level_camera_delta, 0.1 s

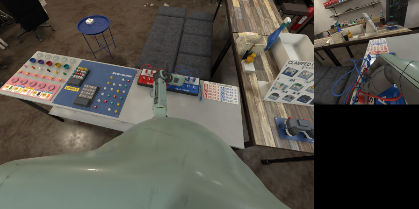R 171 784 663, 14 70 70, 94 13 -32, 2, tips 18 39 149, 22 66 151, 8 54 75, -13 52 67. Base. Camera 847, 0 88 47, 100 0 0

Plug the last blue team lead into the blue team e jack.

R501503500499501499499t504522492i503478491m500500500r500500500 B500500500
